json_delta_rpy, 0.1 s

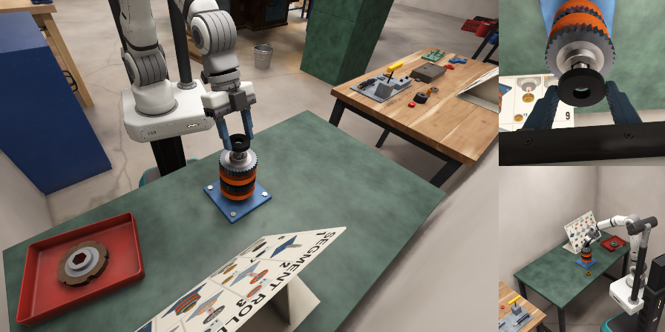R 551 160 214, 35 11 -93, -31 95 0, 55. Camera 955 -1 569, -63 30 -71, 38 92 5

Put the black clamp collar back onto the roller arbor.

{"arm": {"position": {"x": 0.2, "y": 0.0, "z": -5.4}, "grip": 0.42}}
